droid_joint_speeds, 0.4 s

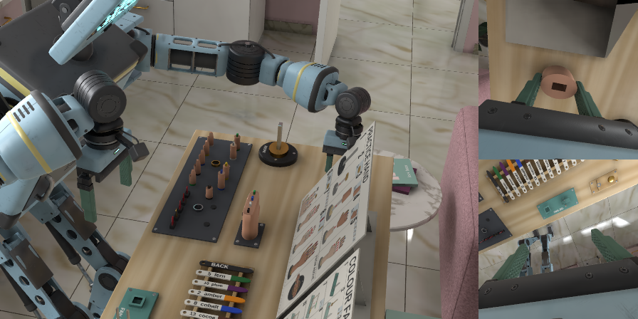R joints 152 63 -88 113 -63 112 -125, 401 -321 310, 0 0 -100, 0 -100 0, 110. L joints 115 27 -89 40 99 -82 -71, 691 294 41, 2 -21 -98, -99 -13 0, 57. Torso joints 370. Base. Camera 1004 -1190 1100, -31 77 -56, 92 39 3

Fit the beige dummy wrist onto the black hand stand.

[0.00, 0.00, 0.00, 0.00, 0.00, 0.00, 0.00, 0.00, 0.07, 0.11, 0.02, 0.20, -0.02, -0.06, 0.17, 0.58, 0.000, 0.000, 0.000, 0.000]
